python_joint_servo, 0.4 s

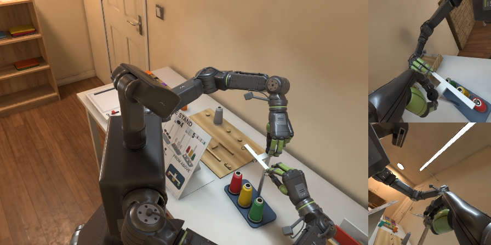R joints 74 29 -87 70 10 73 74, 462 16 258, -32 88 -34, -11 32 94, 3, tips 14 35 124, 23 53 126, 6 53 124, -10 43 56, -22 42 51. L joints 97 39 -78 86 120 -79 -43, 484 104 282, 1 -1 -100, 5 100 -1, 27, tips 16 -24 124, 24 -67 125, 6 -67 126, -10 -42 56, -22 -42 51. Torso joints 448. Base. Camera 81 -655 1008, 9 78 -61, 99 -10 2
right.servo_j([1.298, 0.515, -1.525, 1.218, 0.177, 1.272, 1.296])
right.gripper.move(0.003)
right.move_thumb(0.014, 0.035, 0.124)
right.move_index(0.023, 0.053, 0.126)
right.move_middle(0.006, 0.053, 0.124)
right.move_ring(-0.010, 0.043, 0.056)
right.move_little(-0.022, 0.042, 0.051)
left.servo_j([1.696, 0.682, -1.363, 1.498, 2.092, -1.378, -0.759])
left.gripper.move(0.027)
left.move_thumb(0.016, -0.024, 0.124)
left.move_index(0.024, -0.067, 0.125)
left.move_middle(0.006, -0.067, 0.126)
left.move_ring(-0.010, -0.042, 0.056)
left.move_little(-0.022, -0.042, 0.051)
torso.move(0.448)
base.move(0.000, 0.000, 0.000)

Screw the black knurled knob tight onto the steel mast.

right.servo_j([1.301, 0.515, -1.525, 1.220, 0.176, 1.270, 1.297])
right.gripper.move(0.000)
right.move_thumb(0.014, 0.047, 0.121)
right.move_index(0.021, 0.043, 0.122)
right.move_middle(0.006, 0.053, 0.125)
right.move_little(-0.021, 0.042, 0.051)
left.servo_j([1.844, 0.802, -1.530, 1.796, 1.767, -1.110, 0.070])
left.gripper.move(0.038)
left.move_thumb(0.016, -0.020, 0.124)
left.move_index(0.023, -0.074, 0.125)
left.move_middle(0.006, -0.073, 0.126)
left.move_ring(-0.010, -0.040, 0.062)
left.move_little(-0.022, -0.040, 0.057)
torso.move(0.447)
